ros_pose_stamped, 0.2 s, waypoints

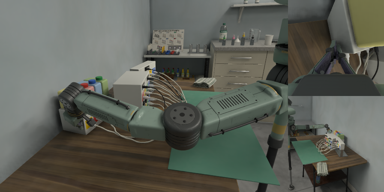R 924 -276 813, 17 -62 -77, -62 -67 41, 0. Base. Camera 710 483 1229, -9 -92 -37, -99 11 -4
pose: {position: {x: 0.9240, y: -0.2764, z: 0.8126}, orientation: {x: 0.896, y: -0.285, z: 0.184, w: 0.285}}
gripper: {position: 0.0000}
base: {forward: 0.0000, left: 0.0000, turn_left: 0.000}

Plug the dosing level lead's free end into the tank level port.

pose: {position: {x: 0.9181, y: -0.2880, z: 0.8156}, orientation: {x: 0.895, y: -0.287, z: 0.183, w: 0.289}}
base: {forward: 0.0000, left: 0.0001, turn_left: 0.001}
